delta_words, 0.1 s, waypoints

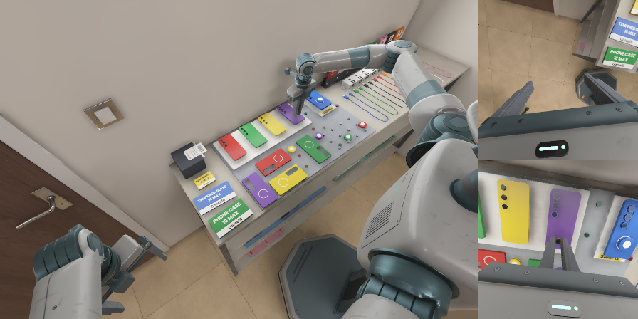R 234 792 820, 0 100 0, 82 0 57, 15. L -282 613 73, 0 100 0, 59 0 81, 128. Base. Camera 866, -5 82 57, 100 6 0

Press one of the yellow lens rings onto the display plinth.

R left 120 tipaway 0 close 8 L right 0 tipaway 0 B500500500
